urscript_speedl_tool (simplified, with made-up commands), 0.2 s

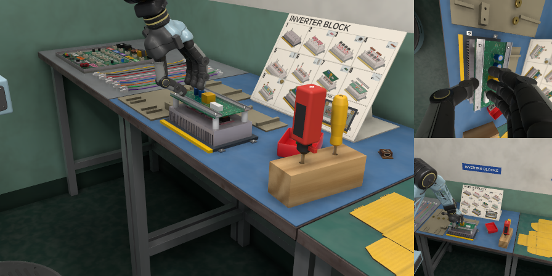R -53 328 1116, 35 91 22, 75 -41 51, 16, tips 0 -21 176, 30 19 178, 0 19 178, -30 19 178. Base. Camera 457, 0 40 92, 100 0 0

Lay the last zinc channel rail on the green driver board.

speedl(in_tool([0.000, 0.000, 0.000, 0.00, 0.00, 0.00]), a=5)
rq_move(226)
set_thumb([0.000, 0.000, 0.000])
set_index([0.000, 0.009, 0.000])
set_middle([0.000, 0.000, 0.000])
set_ring([0.000, 0.004, 0.005])
set_base([0.000, 0.000, 0.00])
